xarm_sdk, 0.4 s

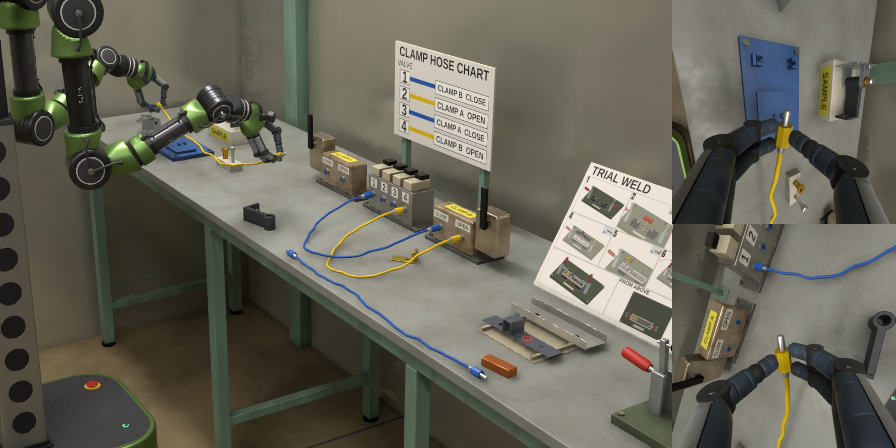R 567 -279 163, 53 -12 -84, -78 -47 -42, 10, tips 0 -14 144, 12 13 146, -12 13 146. L 521 395 160, 50 11 -86, 86 -11 49, 10, tips 0 13 144, 12 -14 147, -12 -15 146. Base. Camera -727 -2689 976, 49 80 -35, 85 -52 0
right.set_servo_cartesian([567.3, -279.1, 163.0, -153.1, -20.0, -68.8])
right.set_gripper_position(67)
right.move_thumb(0.0, -14.0, 143.5)
right.move_index(11.5, 12.7, 146.2)
right.move_middle(-11.5, 13.4, 146.0)
left.set_servo_cartesian([521.2, 394.5, 159.9, 150.0, -8.4, 87.6])
left.set_gripper_position(66)
left.move_thumb(0.0, 12.7, 144.0)
left.move_index(11.5, -13.8, 146.7)
left.move_middle(-11.5, -14.6, 146.4)
base.move(0.0, 0.0, 0.0)

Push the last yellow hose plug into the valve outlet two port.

right.set_servo_cartesian([567.3, -280.2, 162.6, -153.1, -19.9, -68.7])
right.set_gripper_position(0)
right.move_thumb(0.0, 11.0, 130.5)
right.move_index(11.5, -12.3, 134.2)
right.move_middle(-11.5, -9.6, 134.0)
left.set_servo_cartesian([521.3, 393.6, 160.4, 150.0, -8.5, 87.6])
left.set_gripper_position(0)
left.move_thumb(0.0, -13.4, 130.0)
left.move_index(11.5, 12.1, 133.7)
left.move_middle(-11.5, 10.3, 133.5)
base.move(37.7, -110.7, -0.1)
